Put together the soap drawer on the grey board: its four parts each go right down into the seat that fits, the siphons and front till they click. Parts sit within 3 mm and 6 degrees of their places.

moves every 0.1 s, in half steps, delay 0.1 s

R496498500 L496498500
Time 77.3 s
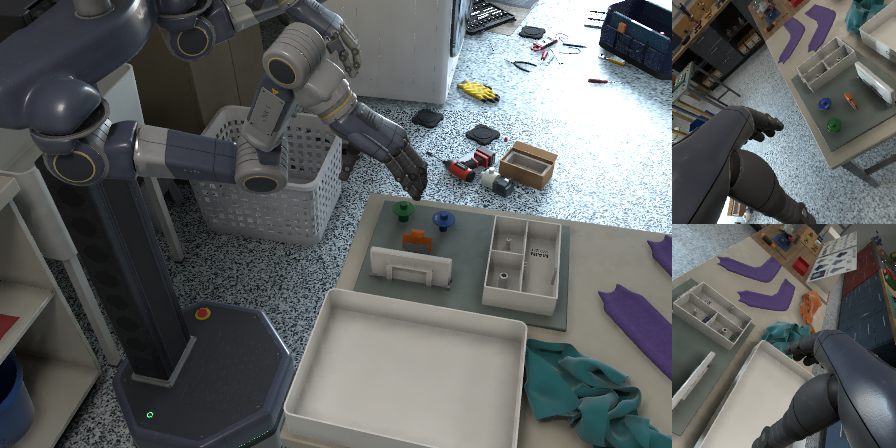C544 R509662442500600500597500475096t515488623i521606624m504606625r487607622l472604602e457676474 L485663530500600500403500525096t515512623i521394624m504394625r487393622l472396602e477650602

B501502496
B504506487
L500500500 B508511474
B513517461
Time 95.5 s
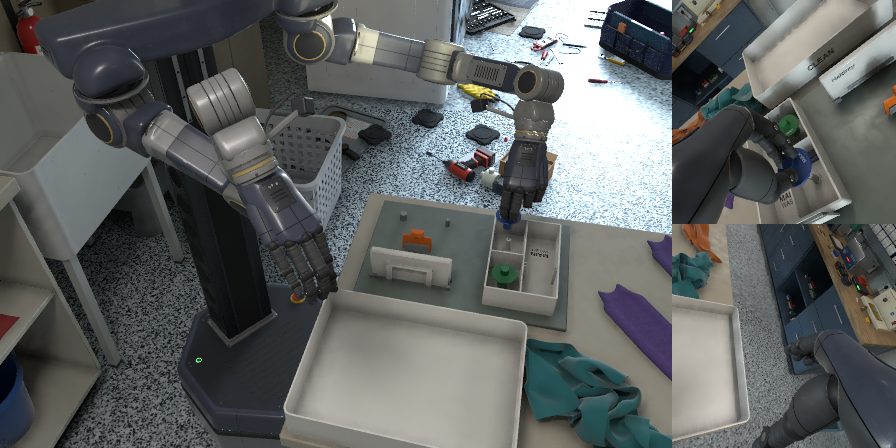C544 R480662399500600500563500422096t515488623i521606624m504606625r487607622l472604602e457676456 L573718480499600500527500596006t515464624i524441625m506444625r490457556l478458551e545685568

L500514500r500499500
L496504502500500498500
hold
L496498500
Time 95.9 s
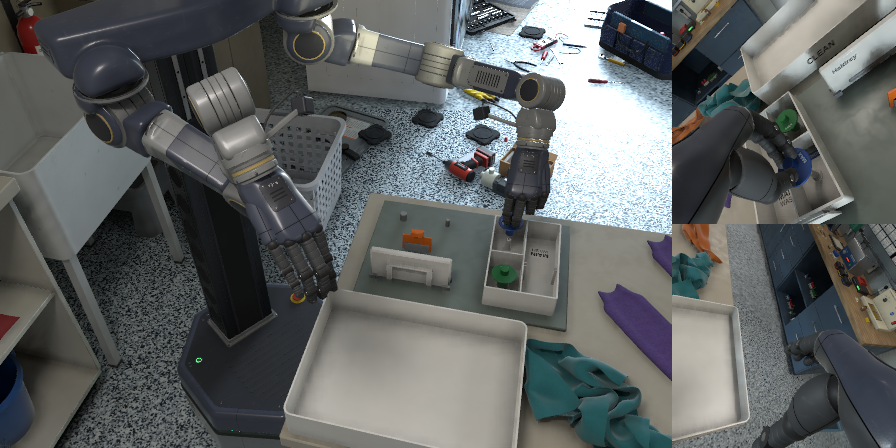C544 R480662399500600500563500422096t515488623i521606624m504606625r487607622l472604602e457676456 L573720480500600500527500596006t515464624i524441625m507444625r490457556l478458551e545686568

hold
L498502500498500502500
L500506500494500503500
L498508500
L498508502
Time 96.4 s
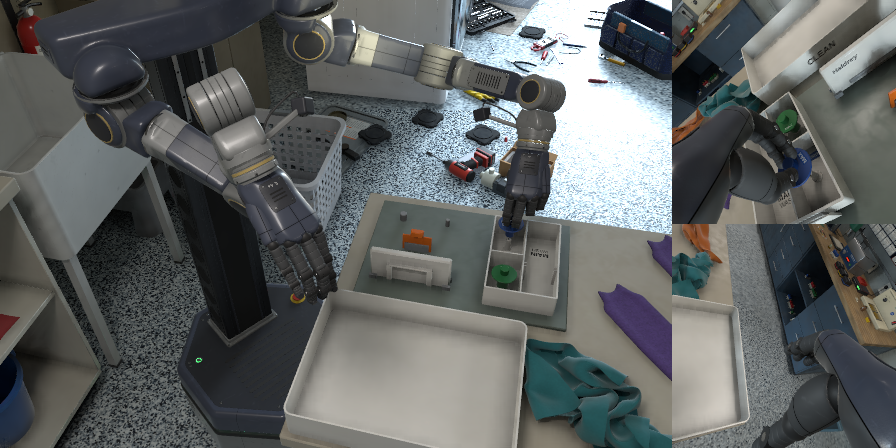C544 R480662399500600500563500422096t515488623i521606624m504606625r487607622l472604602e457676456 L573721479499600497527503596006t515464624i524441625m507444625r490457556l478458551e544688568

L496510502
L496510500
L496510500
L498510500500500500500
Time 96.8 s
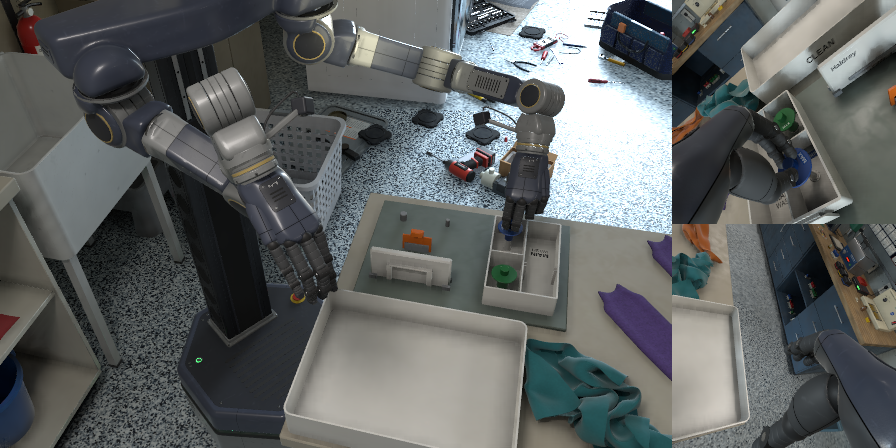C544 R480662399500600500563500422096t515488623i521606624m504606625r487607622l472604602e457676456 L573723479499600497527503596006t515464624i524441625m507444625r490457556l478458551e544690569

L498510502
L498508502
L498508502
L496510500
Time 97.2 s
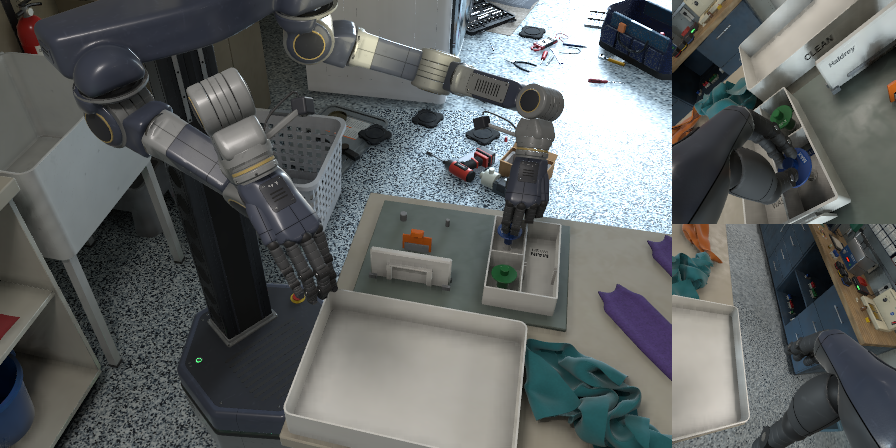C544 R480662399500600500563500422096t515488623i521606624m504606625r487607622l472604602e457676456 L573726480498600497527503596006t515464624i524441625m507444625r490457556l478458551e543691568

L496510500
L498510500
L498510502
L496510502
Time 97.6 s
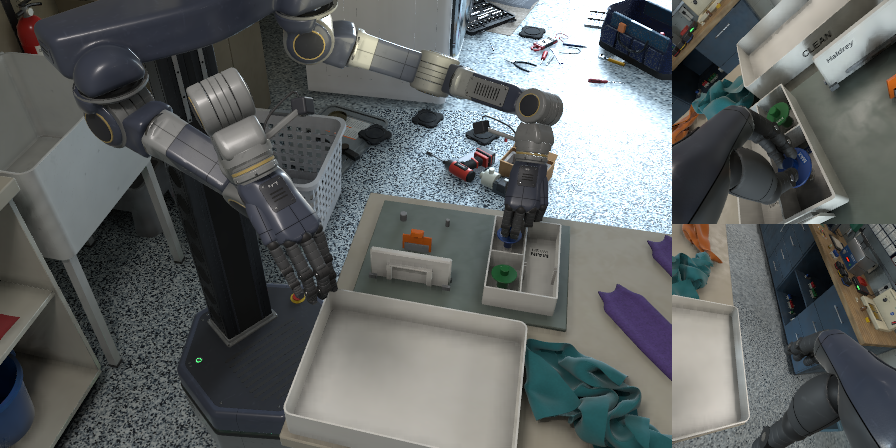C544 R480662399500600500563500422096t515488623i521606624m504606625r487607622l472604602e457676456 L573728479498600497527503596006t515464624i524441625m507444625r490457556l478458551e543692568

L496508500
L496508500
L496508500
Le502496498
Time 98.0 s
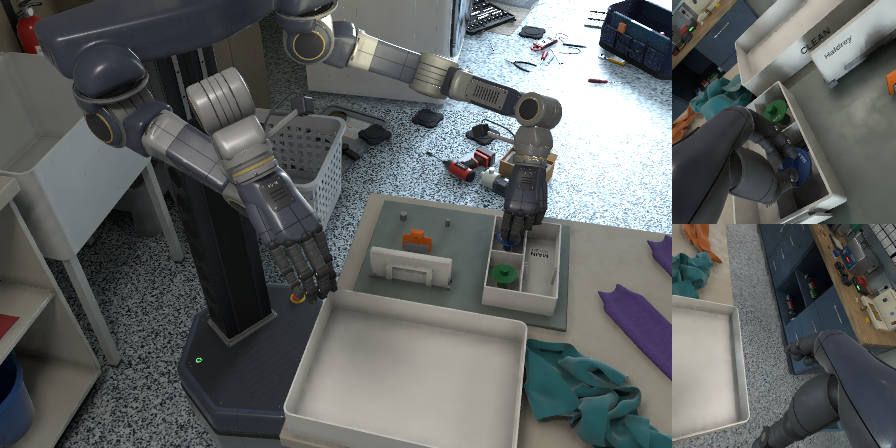C544 R480662399500600500563500422096t515488623i521606624m504606625r487607622l472604602e457676456 L573730479499600497527503596006t515464624i524441625m507444625r490457556l478458551e542693568

hold
hold
L496502502t501492498i499505499m499504498
L498498502t500498499i500501499m500501499
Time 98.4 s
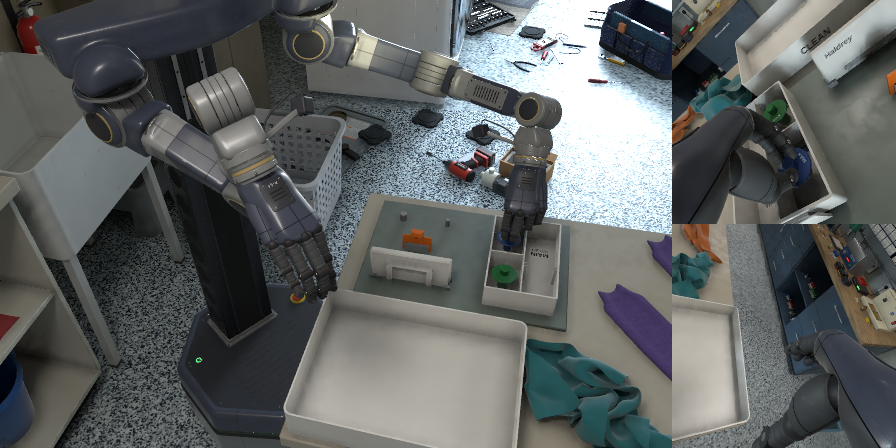C544 R480662399500600500563500422096t515488623i521606624m504606625r487607622l472604602e457676456 L573730480499600497526503596006t515464624i524441625m506444625r490457556l478458551e542692569

L498496500t500501500i500499500m500499500
L496490500t500502500i500498500m501498500
L496476502t500503500i500497500m500496500
L492464501t500504500i500495500m500494500
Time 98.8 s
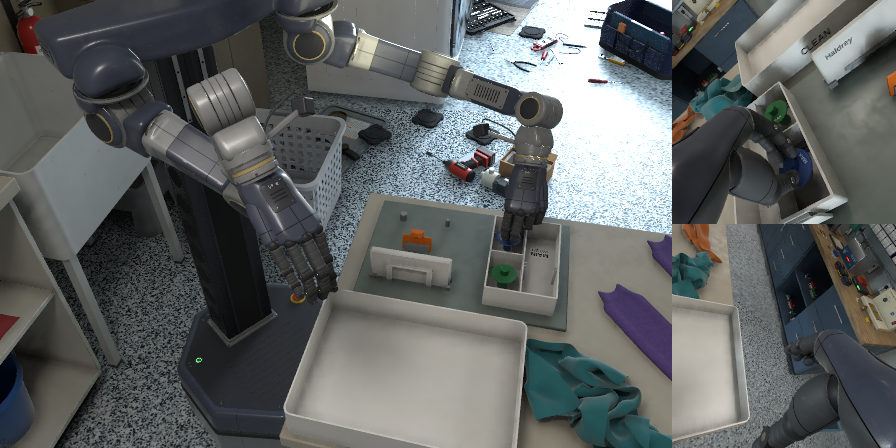C544 R480662399500600500563500422096t515488623i521606624m504606625r487607622l472604602e457676456 L573728479498600497527503596011t515467624i524439625m507442625r490457556l478458551e543691569

L470466503t500507500i500494500m500490500r500500503l500500503
L445474504500500498500r500502506l501502505
L423480506i500497500r500501504l501503504e491508527
L409482506502500500500m500499500r500502505l501502504
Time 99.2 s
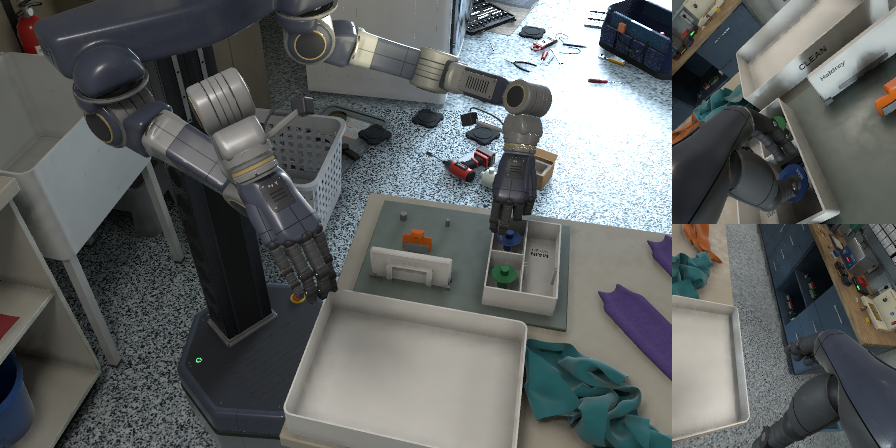C544 R480662399500600500563500422096t515488623i521606624m504606625r487607622l472604602e457676456 L563722480500600497527503596026t515473624i524433625m507432625r490458561l479460555e542692573

L403486508r500502503l500500503
L403490506502500500500r500502503
L405494506r500500502l500500502
L405498506502502500500r500500502e493508509
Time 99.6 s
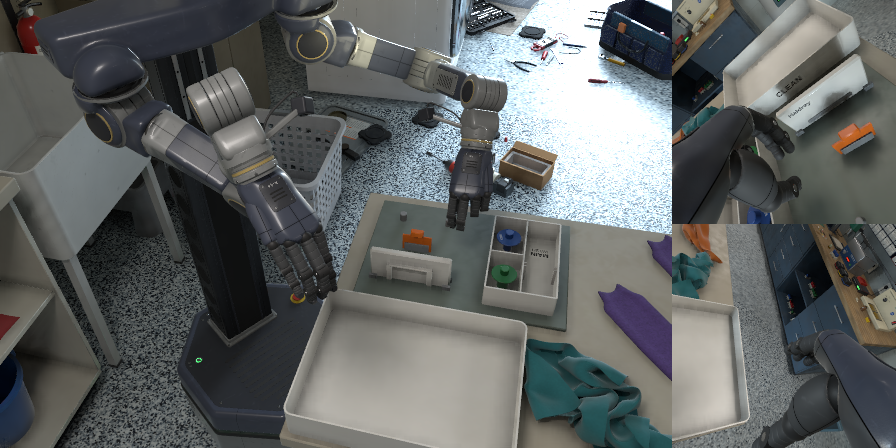C544 R480662399500600500563500422096t515488623i521606624m504606625r487607622l472604602e457676456 L542720482500600498526502596026t515474624i524433625m507432625r490460564l478460558e538695578

L419502505
L437508505502500500500r500500501
L457514503
L476514501
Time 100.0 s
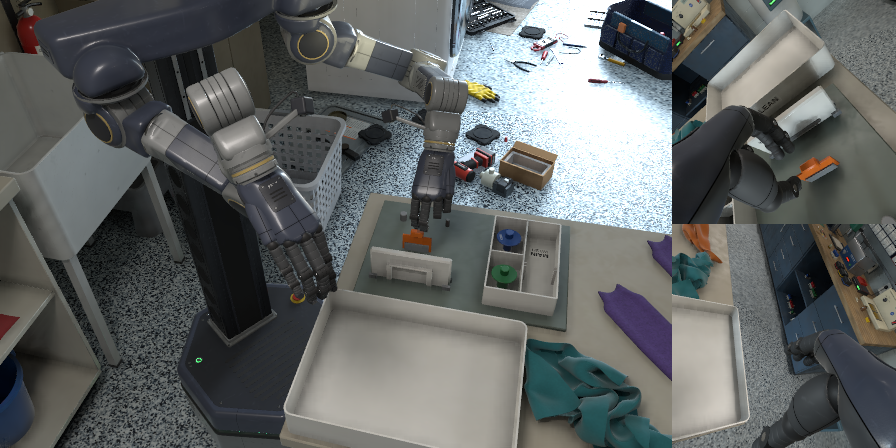C544 R480662399500600500563500422096t515488623i521606624m504606625r487607622l472604602e457676456 L529722483500600500527500596026t515474624i524433625m507432625r490460566l478461559e537698579

L490508501
hold
hold
L498514500t500497500i500503500m500504500
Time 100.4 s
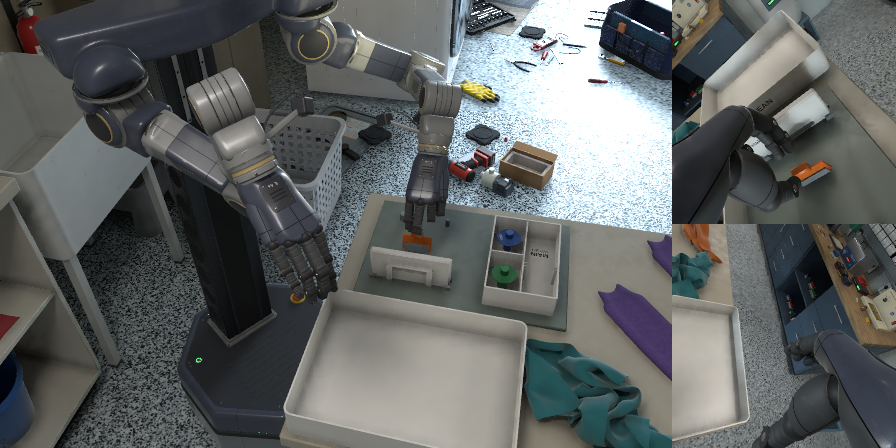C544 R480662399500600500563500422096t515488623i521606624m504606625r487607622l472604602e457676456 L528723483500600500527500596026t515474624i524433625m507432625r490460566l478461559e536699580

L498530500500500498500t500496500i500504500m500505500
L498532500i500504500
L498526502500498500500t500497500i500504500m500505500
L498518502t500497500i500504500m500505500
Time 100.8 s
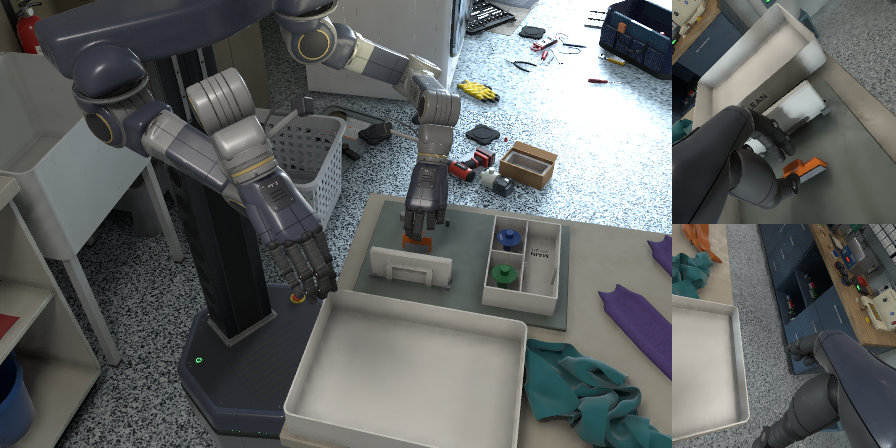C544 R480662399500600500563500422096t515488623i521606624m504606625r487607622l472604602e457676456 L528729483500600500526500596017t515470624i524437625m507438625r490460566l478461559e533702580

L498510500i500504500m500505500
Lt500497500i500505500m500505500
Lt500497500i500505500m500505500
Lt500497500i500505500m499500500
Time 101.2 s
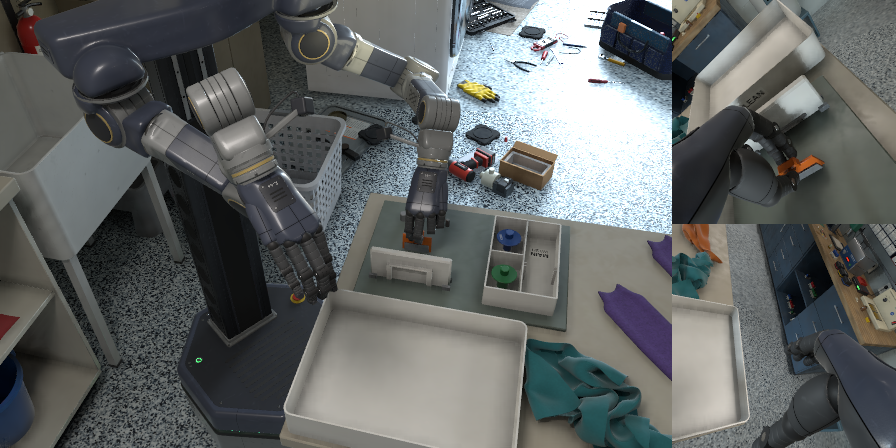C544 R480662399500600500563500422096t515488623i521606624m504606625r487607622l472604602e457676456 L528731483500600500526500597010t515467624i524442626m507443626r490460566l478461559e533703580

Li500501500m499502499
Lt501490497i499504498m499506497r500500498l501500499
L498500502t502483494i498508496m499510495r500500497l501500497
Lt502481493i498509496m499511495
Li498510496r500500497l501500497
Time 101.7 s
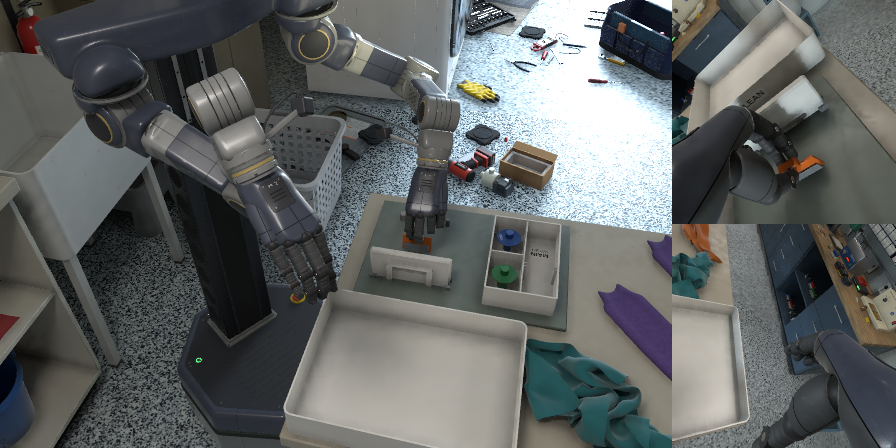C544 R480662399500600500563500422096t515488623i521606624m504606625r487607622l472604602e457676456 L528731483500600500526500597007t515465624i524443625m506443625r490460563l479461557e533703581

L498496502r500500497
L498490502m500511495l500500498
L498482502r500500497l500500498
L498466502
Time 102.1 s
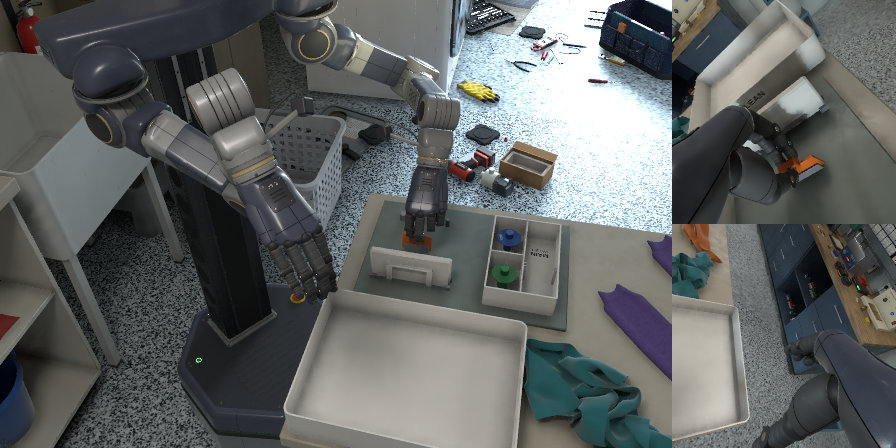C544 R480662399500600500563500422096t515488623i521606624m504606625r487607622l472604602e457676456 L528729483500600500526500597007t515465624i524444625m506444625r490460560l479461554e533702580

L500454500i498509497r500499497l500499498e523472490
L521452490e530462483
L545456479
L570460469502500502500r499499499l500499499
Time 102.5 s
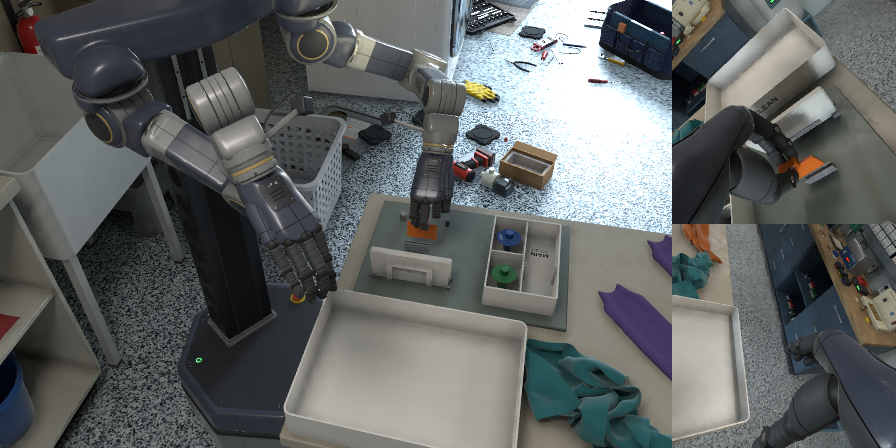C544 R480662399500600500563500422096t515488623i521606624m504606625r487607622l472604602e457676456 L533719481500600500526500597007t515465624i524444625m506444625r490459558l479460552e539695577

L584466463502502504500
L593472460
L595478458500500502500t501482493r500499499l500499499e524460444
L595482458e523456440
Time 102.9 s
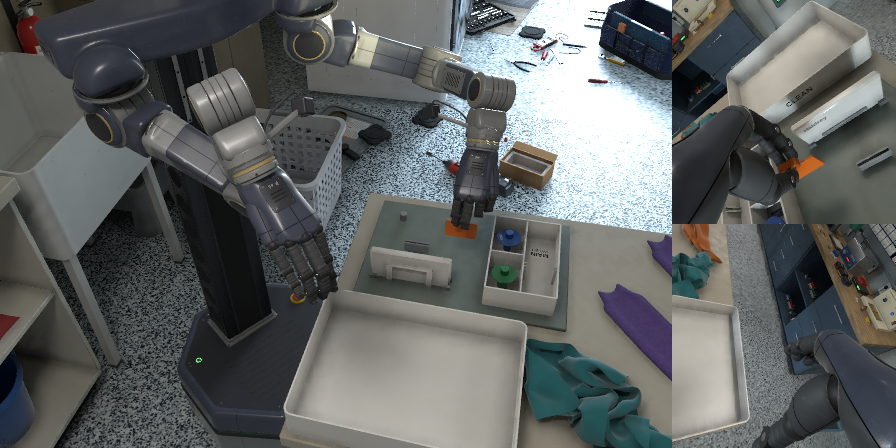C544 R480662399500600500563500422096t515488623i521606624m504606625r487607622l472604602e457676456 L553713472497600501527500596007t515465624i524444625m506444625r490459557l478458552e545687566

L595486458500500502500e517458433
L593490460e512460425
L591496459500500500500e505458418
L578506466500498500500e501460420
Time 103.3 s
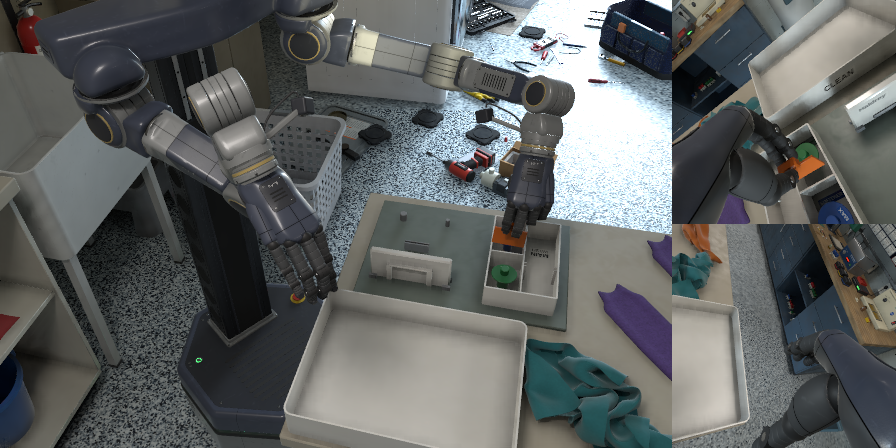C544 R480662399500600500563500422096t515488623i521606624m504606625r487607622l472604602e457676456 L574711462495600501527500596007t515465624i524444625m506444625r490458556l478458551e548677550

L561514474500498500500
L540520484
L519522494500500498500
L504514500
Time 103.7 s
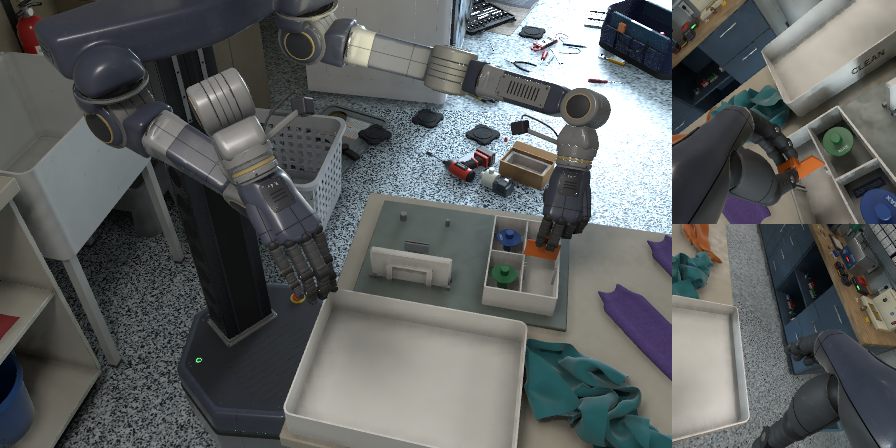C544 R480662399500600500563500422096t515488623i521606624m504606625r487607622l472604602e457676456 L584715458494600501527500596007t515465624i524444625m506444625r490458556l478458551e546673539

L498504502
hold
hold
hold
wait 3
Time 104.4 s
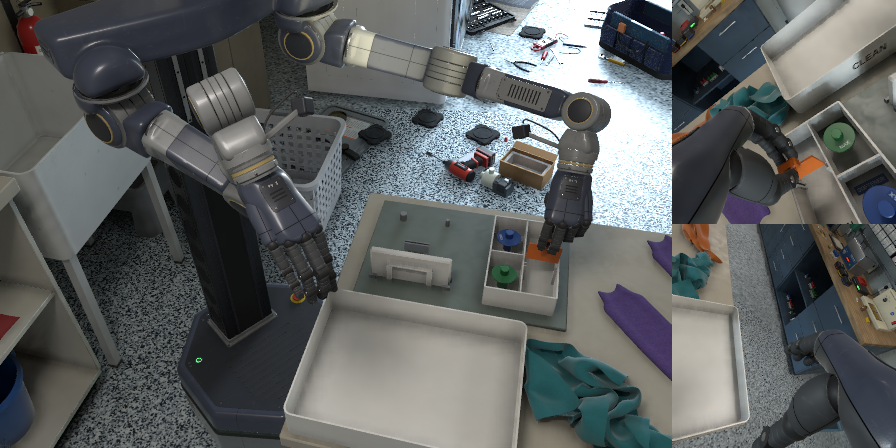C544 R480662399500600500563500422096t515488623i521606624m504606625r487607622l472604602e457676456 L584716458495600502527500596007t515465624i524444625m506444625r490458556l478458551e546673539

hold
L494500501
L494504499
L494506499
L496506500
L496504502
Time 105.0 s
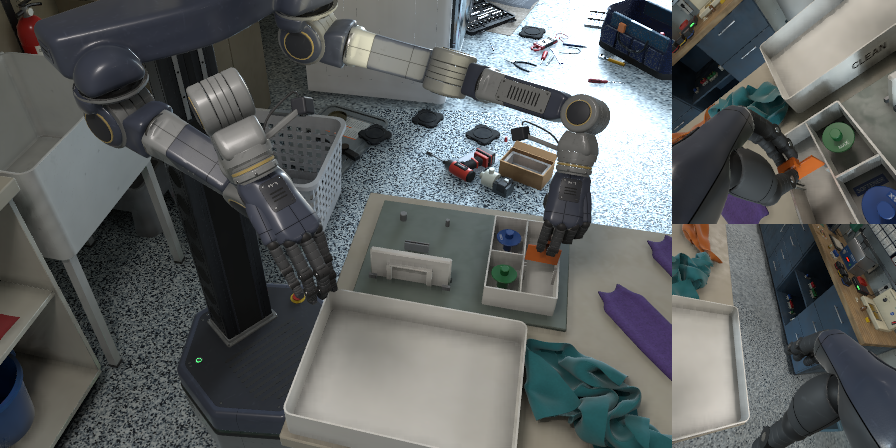C544 R480662399500600500563500422096t515488623i521606624m504606625r487607622l472604602e457676456 L584718458495600502527500596007t515465624i524444625m506444625r490458556l478458551e546674539

L496502502
L498500502
L500500500t500482494i498510496m500510496r500499499
hold
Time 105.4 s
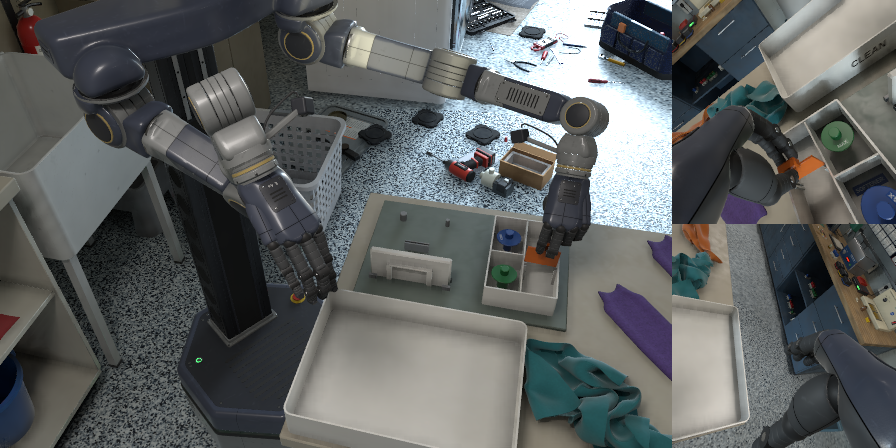C544 R480662399500600500563500422096t515488623i521606624m504606625r487607622l472604602e457676456 L584719458495600502527500596007t515465624i524444625m506444625r490458556l478458551e546674538

L498500500
hold
L498502502
L498504502
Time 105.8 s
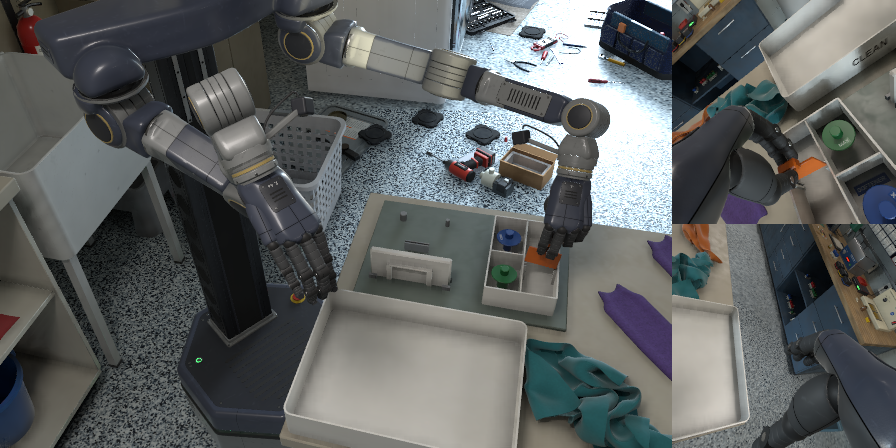C544 R480662399500600500563500422096t515488623i521606624m504606625r487607622l472604602e457676456 L584719457495600502527500596007t514466624i524445625m507444626r490457555l478458551e546674538

L498506502t502481493i498508497
L496506502
L494506501498500498500
L492508501498500496500
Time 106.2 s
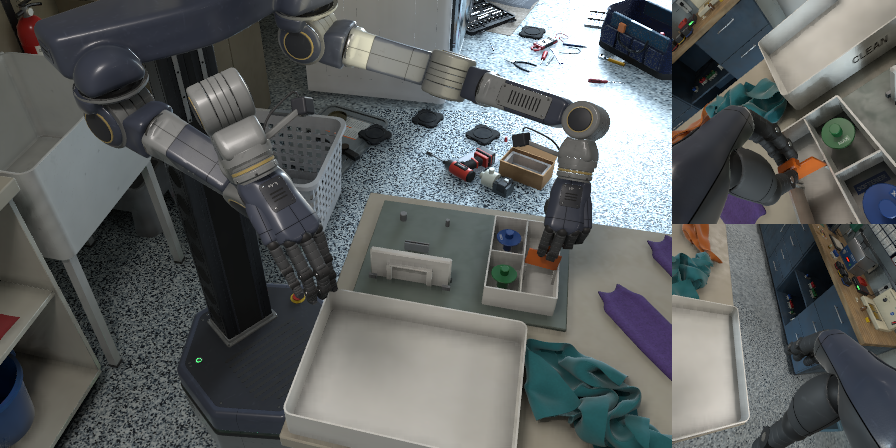C544 R480662399500600500563500422096t515488623i521606624m504606625r487607622l472604602e457676456 L584721457495600501527500596007t514466624i524444625m507444626r490457555l478458551e546675538

L492512503499500494500
L489514505501500494500
L496498502500500500500
L496496502
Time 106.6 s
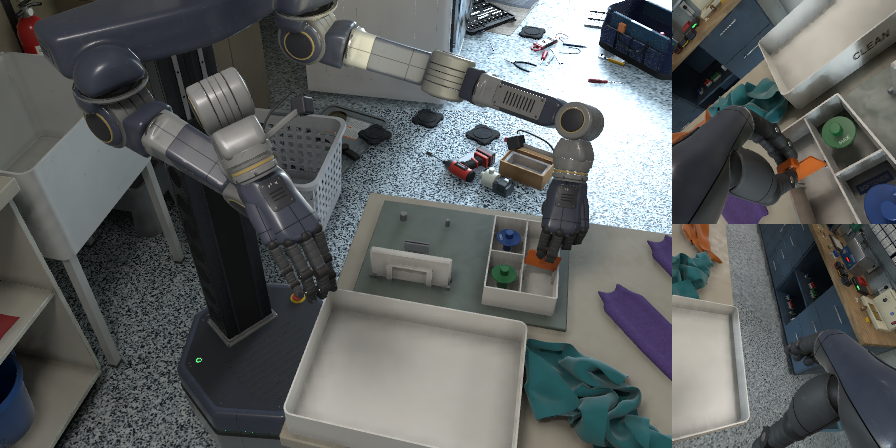C544 R480662399500600500563500422096t515488623i521606624m504606625r487607622l472604602e457676456 L584721457499600500526500596006t513465624i523444625m507443626r490457555l478458551e546677541

hold
L496498502
hold
hold
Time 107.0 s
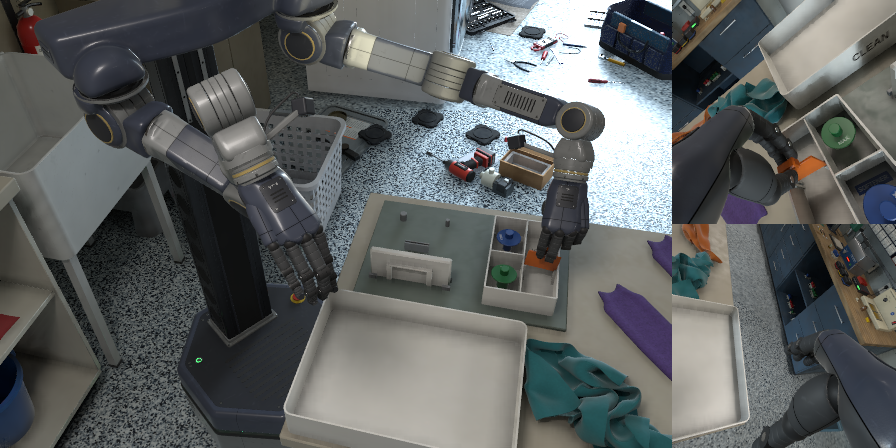C544 R480662399500600500563500422096t515488623i521606624m504606625r487607622l472604602e457676456 L584721457498600500527501596007t514465624i523444625m507443626r490457555l478458551e546677540

L494482503500500498500
L494470503500500496500
L496472504496496496500t503482494m498511494
L493484505494494495500
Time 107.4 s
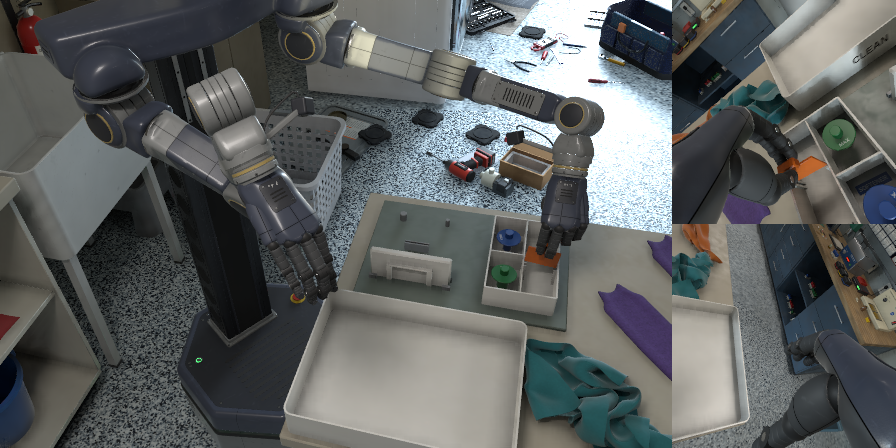C544 R480662399500600500563500422096t515488623i521606624m504606625r487607622l472604602e457676456 L584718458499600500527500596007t514465624i523444625m507443626r490457555l478458551e546676541

L493494505496496496500
L494498501498498498500
hold
hold
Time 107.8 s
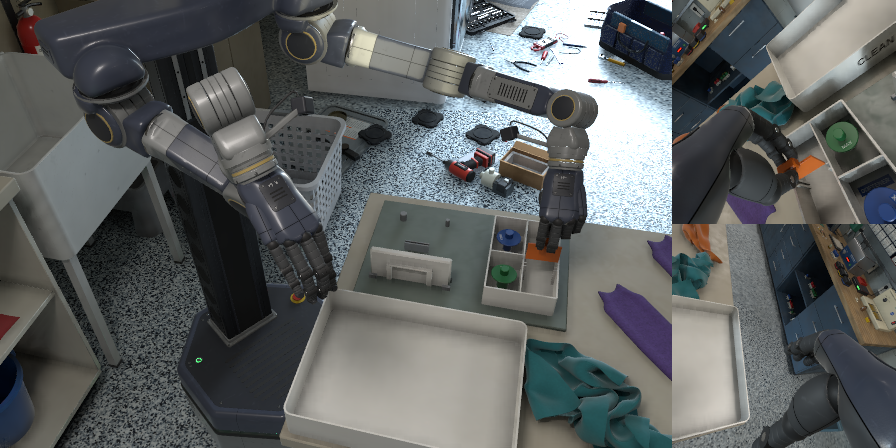C544 R480662399500600500563500422096t515488623i521606624m504606625r487607622l472604602e457676456 L583716458502600497523502597007t514466624i523444625m506444625r490457555l478458551e547678545

hold
L498502498504504504500
L498506496507508507500
L496506496506506505500
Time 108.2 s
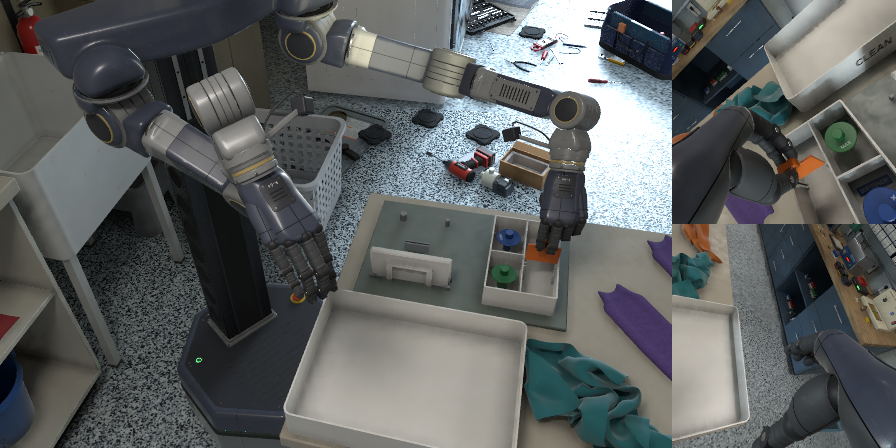C544 R480662399500600500563500422096t515488623i521606624m504606625r487607622l472604602e457676456 L583717458499600499525501597007t514466624i523444625m506444625r490457555l478458551e547677544

L496506500
hold
L498502504
L498502502
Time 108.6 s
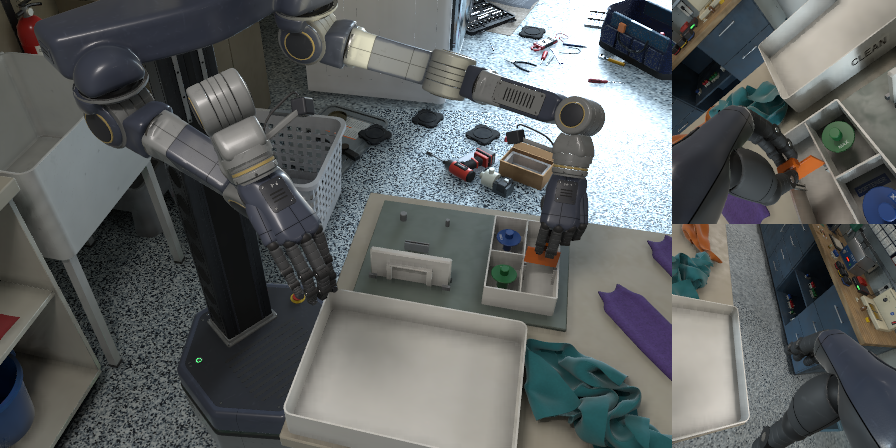C544 R480662399500600500563500422096t515488623i521606624m504606625r487607622l472604602e457676456 L583718458498600501527500596007t514466624i523444625m506444625r490457555l478458551e546676540

L500502500
hold
L500498500
L498500500
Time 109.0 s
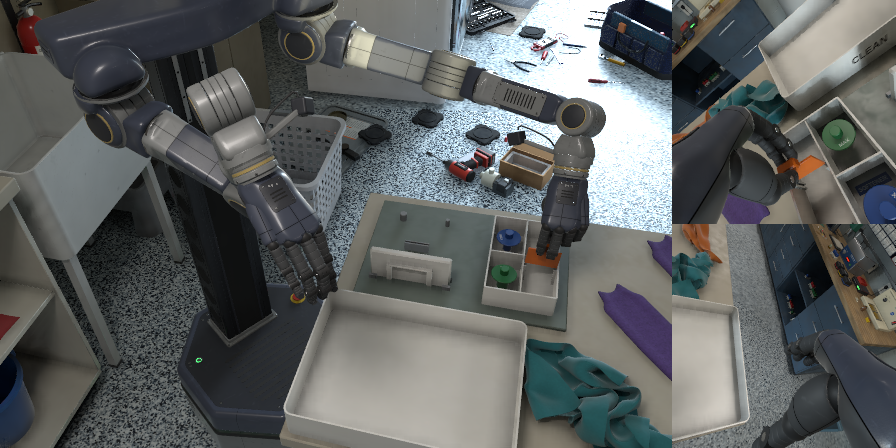C544 R480662399500600500563500422096t515488623i521606624m504606625r487607622l472604602e457676456 L584719457498600501527500596007t514466624i523444625m506444625r490457555l478458551e546676540

L498502502
L498506502
L498508502
L494508501500500498500
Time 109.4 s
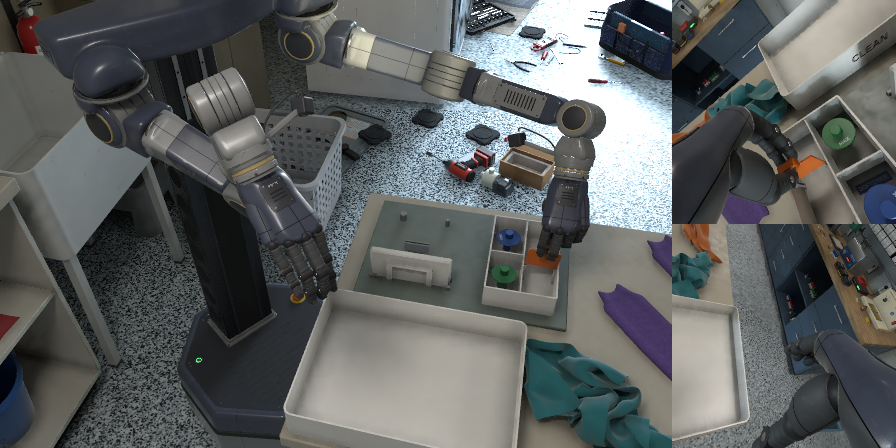C544 R480662399500600500563500422096t515488623i521606624m504606625r487607622l472604602e457676456 L584720457498600501527500596007t514466624i523444625m506444626r490457555l478458551e546676539

L494508501498500496500
L494508503498500496500
L492508503498500496500
L492508501499500494500
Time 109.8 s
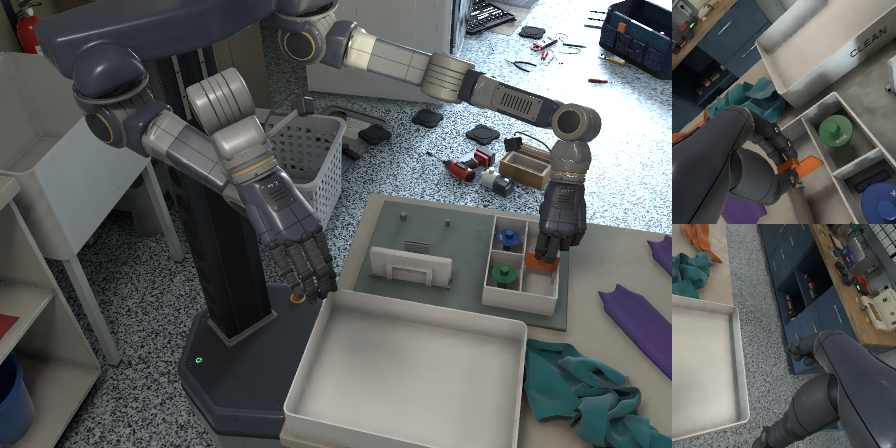C544 R480662399500600500563500422096t515488623i521606624m504606625r487607622l472604602e457676456 L583723458501600500527500596007t514466624i523444625m506444625r490457555l478458551e546679542

L494508501
L494510501498500496500
L494510501
L496508502
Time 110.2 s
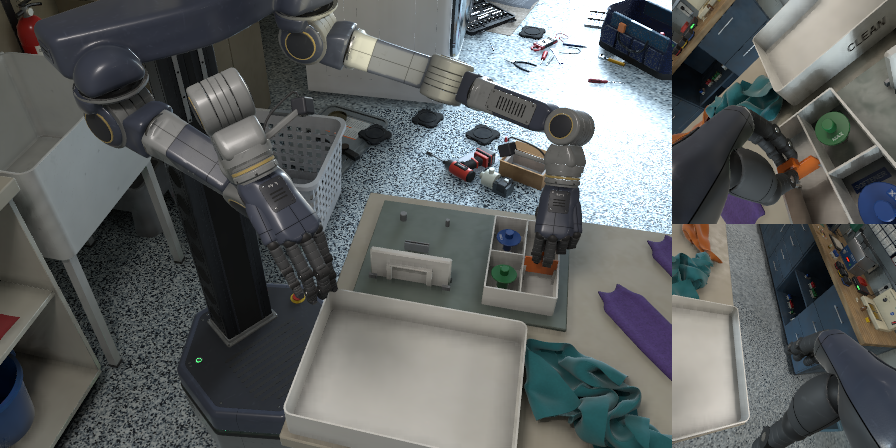C544 R480662399500600500563500422096t515488623i521606624m504606625r487607622l472604602e457676456 L583725458504600499527500596007t514466624i523444625m506444625r490457555l478458551e546681543

L496508502
L496510500
L496510500
L496510502
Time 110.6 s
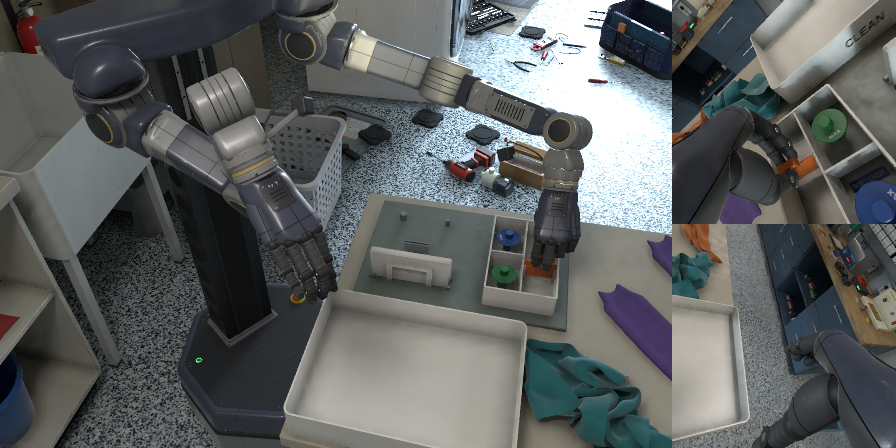C544 R480662399500600500563500422096t515488623i521606624m504606625r487607622l472604602e457676456 L583727458504600499527500596007t514466624i523444625m506444625r490457555l478458551e545682544

L496510502
L496510502
L496508500
L496506500e500494496
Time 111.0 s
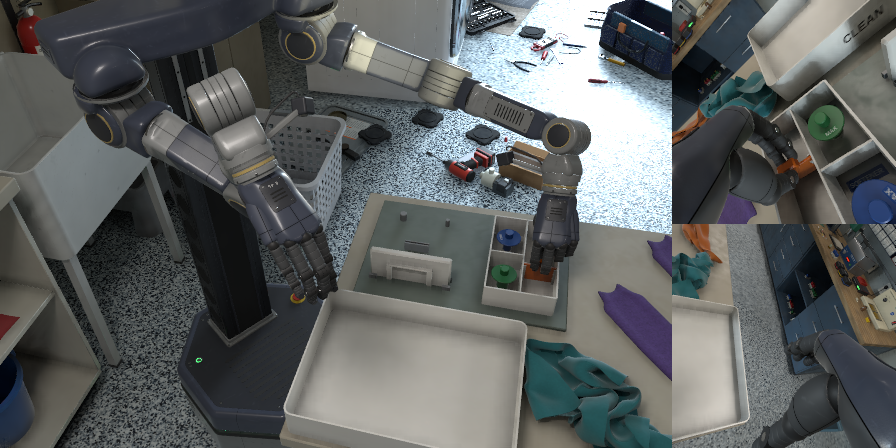C544 R480662399500600500563500422096t515488623i521606624m504606625r487607622l472604602e457676456 L583730458504600499527500596007t514466624i523444625m506444625r490457555l478458551e545684544

hold
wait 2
L496500502t501489496i499505498m500506497
L496498502t500499500i500501500m500501500
L496496502t500501500i500499500m500499500
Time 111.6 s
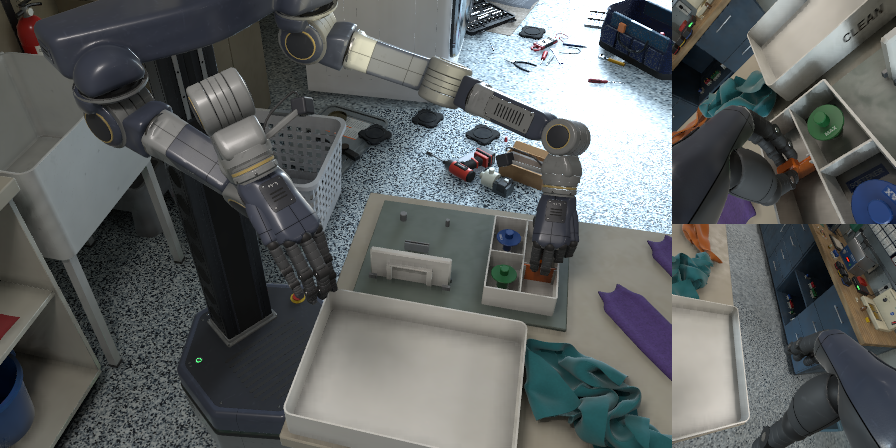C544 R480662399500600500563500422096t515488623i521606624m504606625r487607622l472604602e457676456 L583730458504600499527500596008t514467624i523444625m506444626r490457555l478458551e545683544

L496490502t500502500i500497500m500497500
L496476502t500503500i500496500m500496500
L492464501t501507500i500492500m500491500r500501502l500501501
L468466503t501508500i500490500m500490500r500501504l500502503
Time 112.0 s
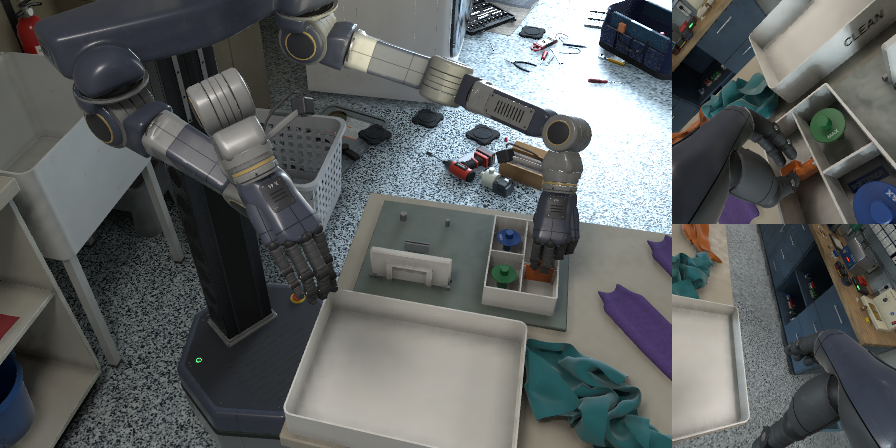C544 R480662399500600500563500422096t515488623i521606624m504606625r487607622l472604602e457676456 L582726458504600499527500596017t514471624i523439625m506439626r490458556l478458551e546681545

L441472506t501505500r500502507l501502506
L417478507l501501503
L405480508502500502500l500500502
L398480509m501499500r500500502l500500502e499512532
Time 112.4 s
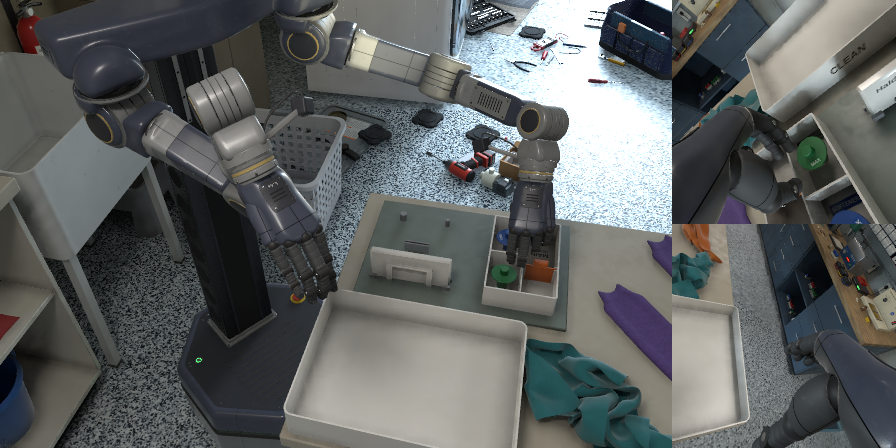C544 R480662399500600500563500422096t515488623i521606624m504606625r487607622l472604602e457676456 L566721459504600499527500596030t515476624i523431625m506431626r490460563l478460556e545686553

L396482509r500500502e497510528
L397486507500500504500r500500502e496512520
L397488507r500500502l500500502
L399490507
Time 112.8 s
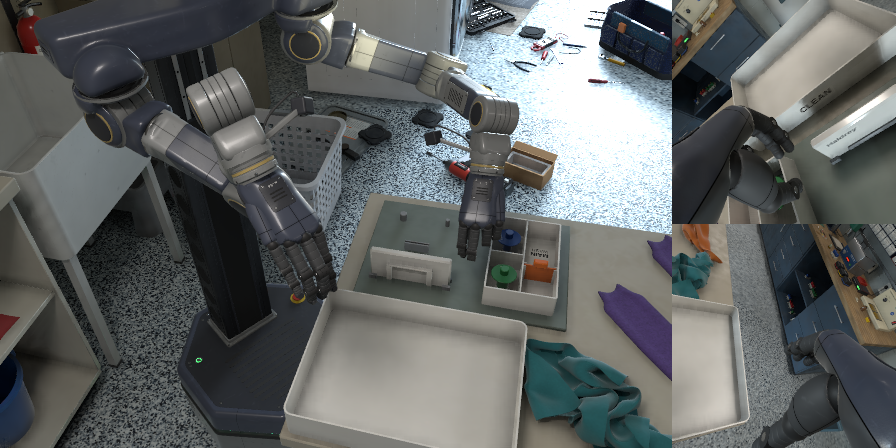C544 R480662399500600500563500422096t515488623i521606624m504606625r487607622l472604602e457676456 L544718461502600499527500596030t515476624i523431625m507430626r490460565l478460558e545688559

L401494507502500502500
L413500507l501501501
L431504507
L453510505500500502500
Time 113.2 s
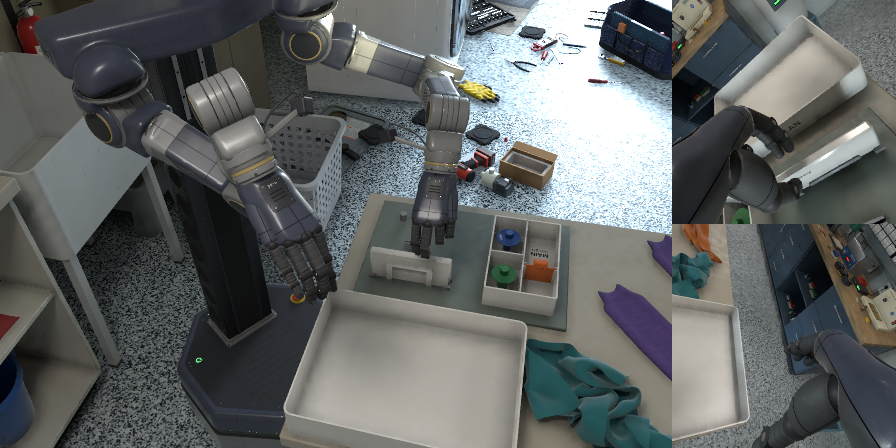C544 R480662399500600500563500422096t515488623i521606624m504606625r487607622l472604602e457676456 L526718462501600500527500596030t515476624i523431625m507430626r490460566l479461560e543691559

L474514501e498506500
L488508501
hold
hold
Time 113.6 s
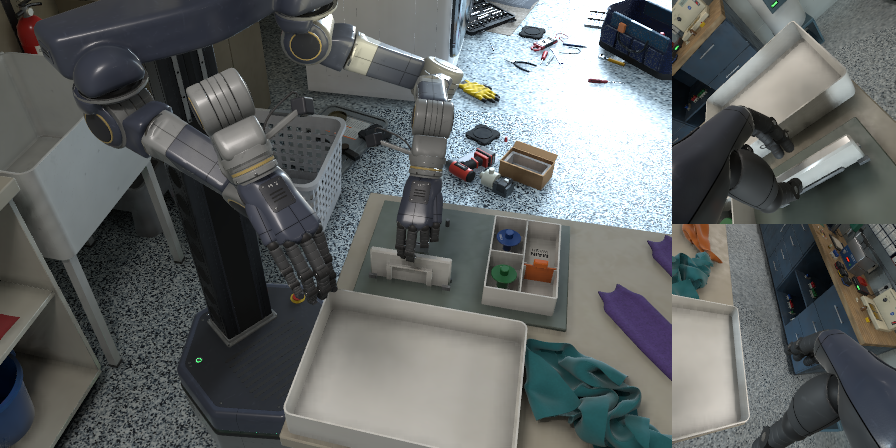C544 R480662399500600500563500422096t515488623i521606624m504606625r487607622l472604602e457676456 L522720463501600500527500596030t515476624i523431625m507430626r490460566l479461560e543692560

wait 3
L500500500
L502500500
hold
hold
